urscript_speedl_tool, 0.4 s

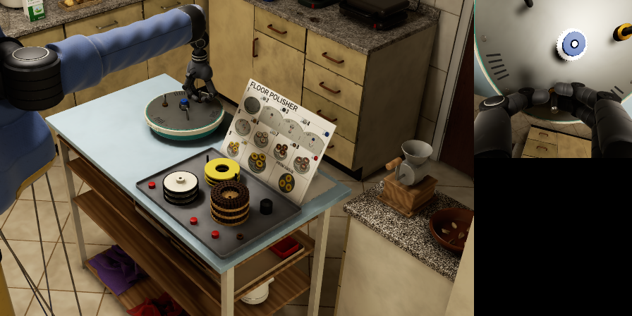R -135 1308 2228, 0 100 -1, -82 0 57, 8, tips 0 -17 159, 15 11 160, -15 16 160. Base. Camera 1393, 0 58 81, 100 -1 0

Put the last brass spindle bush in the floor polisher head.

speedl(in_tool([0.001, 0.000, -0.022, 0.00, 0.00, 0.00]), a=5)
rq_move(214)
set_thumb([0.000, -0.015, 0.000])
set_index([0.000, 0.024, 0.000])
set_middle([0.000, 0.010, 0.000])
set_base([0.000, 0.000, 0.000])
